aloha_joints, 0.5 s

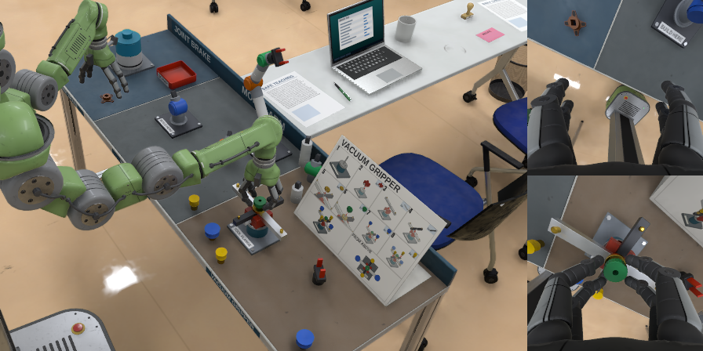R joints -4 39 39 18 140 118 -167, 666 -155 139, 0 0 -100, 66 -75 0, 29, tips 19 -23 146, 18 22 146, -18 22 146, -18 -22 146. L joints 38 -8 87 33 125 142 -152, 440 476 185, 3 0 -100, 53 -85 1, 126, tips 18 74 147, 18 -74 147, -18 -74 147, -18 74 147. Torso joints 739. Base. Camera -2 -1156 1400, 40 60 -70, 87 -50 7
[0.670, -0.137, 1.511, 0.569, 2.190, 2.480, -2.648, 1.00, 0.018, 0.074, 0.147, 0.018, -0.074, 0.147, -0.018, -0.074, 0.147, -0.018, 0.074, 0.147, -0.071, 0.672, 0.689, 0.321, 2.445, 2.067, -2.922, 0.23, 0.019, -0.023, 0.146, 0.018, 0.022, 0.146, -0.018, 0.022, 0.146, -0.018, -0.022, 0.146, 0.739, 0.000, 0.000, 0.000]

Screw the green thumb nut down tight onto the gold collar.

[0.670, -0.137, 1.511, 0.569, 2.190, 2.480, -2.648, 1.00, 0.018, 0.074, 0.147, 0.018, -0.074, 0.147, -0.018, -0.074, 0.147, -0.018, 0.074, 0.147, -0.070, 0.680, 0.636, 0.388, 2.422, 2.105, -2.521, 0.14, 0.019, -0.016, 0.146, 0.018, 0.016, 0.146, -0.018, 0.016, 0.146, -0.018, -0.016, 0.146, 0.739, 0.000, 0.000, 0.000]
